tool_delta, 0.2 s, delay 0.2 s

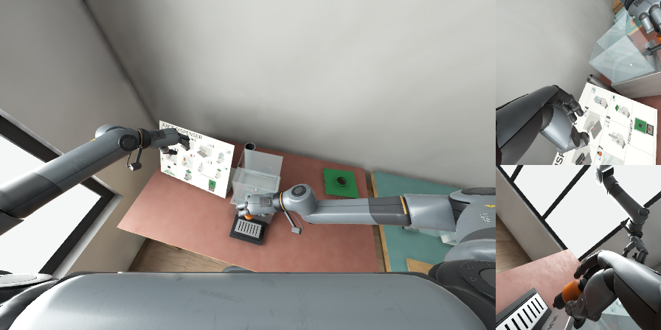R 7 635 224, -31 94 14, -95 -31 -1, 44, tips 17 16 124, 26 77 125, 6 77 124, -13 40 66. L -267 518 439, 7 94 33, -87 22 -45, 30, tips 16 -23 123, 26 -70 125, 6 -70 125, -13 -40 66. Base. Head 0 55. Camera 841, 0 82 57, 100 0 0

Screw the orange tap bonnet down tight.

R500500500500499503489t500502500i500491500m500493500r500500500 L500500500500500500501t500500500i500500500r500499499 B500500500
